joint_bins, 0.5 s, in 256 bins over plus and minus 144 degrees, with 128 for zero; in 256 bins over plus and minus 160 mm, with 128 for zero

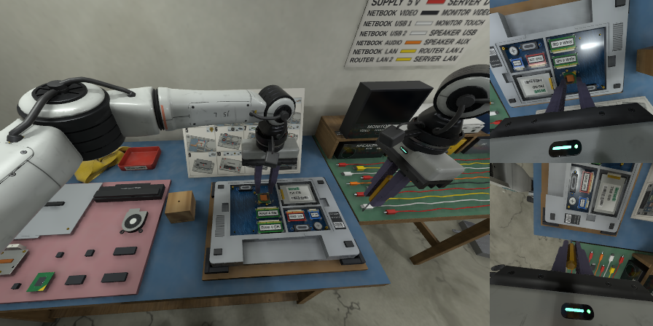R joints 124 65 -123 115 -78 83 132, 400 -316 965, 0 0 -100, 100 6 0, 17. L joints 94 0 -99 72 -83 83 74, 470 -57 908, -1 0 -100, -5 100 1, 26. Torso joints 359. Base. Head 0 45. Camera 151 -1 1331, 71 0 -71, 0 -100 0

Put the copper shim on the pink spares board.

128 128 128 128 128 128 128 0 128 127 128 127 128 128 128 52 128 128 128 128 128 128
